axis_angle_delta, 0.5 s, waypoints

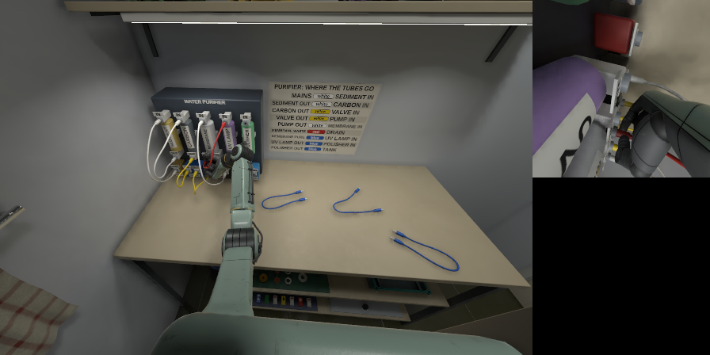R 382 -757 150, 91 -41 3, 8 9 -99, 0, tips 17 43 126, 25 67 130, 8 54 76, -13 52 68. Base. Head -86 43. Camera 37 -80 690, 5 -73 -68, -100 -7 0

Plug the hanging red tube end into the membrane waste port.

position: 0.1 0.3 0.0; rotation: -0.99 0.09 -0.13 1.3; thumb: 0.9 2.5 -1.4; index: 0.7 -2.7 -1.9; middle: 0.0 0.0 0.0; ring: 0.0 0.0 0.0
base: 0.0 0.0 -0.1
